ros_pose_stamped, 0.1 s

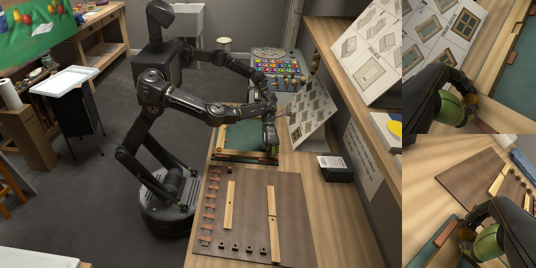R 617 -179 53, 0 -1 -100, 24 -97 1, 19, tips 14 31 124, 24 64 125, 6 64 125, -10 42 56, -22 41 51. L 603 180 54, 0 0 -100, -83 56 0, 18, tips 15 -33 123, 23 -65 125, 5 -67 124, -10 -42 56, -22 -41 51. Base. Camera 470 -1186 926, -16 77 -61, 98 18 -3
right_pose: {position: {x: 0.6172, y: -0.1786, z: 0.0525}, orientation: {x: 0.992, y: 0.122, z: 0.001, w: 0.006}}
right_gripper: {position: 0.0186}
right_thumb: {thumb_x: 0.0140, thumb_y: 0.0307, thumb_z: 0.1237}
right_index: {index_x: 0.0237, index_y: 0.0642, index_z: 0.1252}
right_middle: {middle_x: 0.0064, middle_y: 0.0644, middle_z: 0.1253}
right_ring: {ring_x: -0.0103, ring_y: 0.0418, ring_z: 0.0565}
right_little: {little_x: -0.0217, little_y: 0.0412, little_z: 0.0515}
left_pose: {position: {x: 0.6032, y: 0.1797, z: 0.0543}, orientation: {x: 0.468, y: -0.884, z: 0.000, w: 0.001}}
left_gripper: {position: 0.0181}
left_thumb: {thumb_x: 0.0152, thumb_y: -0.0330, thumb_z: 0.1235}
left_index: {index_x: 0.0235, index_y: -0.0649, index_z: 0.1252}
left_middle: {middle_x: 0.0053, middle_y: -0.0674, middle_z: 0.1245}
left_ring: {ring_x: -0.0096, ring_y: -0.0420, ring_z: 0.0561}
left_little: {little_x: -0.0218, little_y: -0.0414, little_z: 0.0511}
base: {forward: 0.0000, left: 0.0000, turn_left: 0.000}

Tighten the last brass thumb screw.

right_pose: {position: {x: 0.6176, y: -0.1779, z: 0.0533}, orientation: {x: 0.992, y: 0.125, z: 0.002, w: 0.004}}
right_gripper: {position: 0.0036}
right_thumb: {thumb_x: 0.0174, thumb_y: 0.0508, thumb_z: 0.1169}
right_index: {index_x: 0.0220, index_y: 0.0537, index_z: 0.1219}
right_middle: {middle_x: 0.0061, middle_y: 0.0546, middle_z: 0.1216}
right_ring: {ring_x: -0.0105, ring_y: 0.0421, ring_z: 0.0563}
right_little: {little_x: -0.0216, little_y: 0.0421, little_z: 0.0505}
left_pose: {position: {x: 0.6032, y: 0.1791, z: 0.0547}, orientation: {x: 0.469, y: -0.883, z: 0.000, w: 0.001}}
left_gripper: {position: 0.0032}
left_thumb: {thumb_x: 0.0171, thumb_y: -0.0494, thumb_z: 0.1181}
left_index: {index_x: 0.0225, index_y: -0.0552, index_z: 0.1221}
left_middle: {middle_x: 0.0056, middle_y: -0.0590, middle_z: 0.1217}
left_ring: {ring_x: -0.0106, ring_y: -0.0418, ring_z: 0.0559}
left_little: {little_x: -0.0214, little_y: -0.0414, little_z: 0.0511}
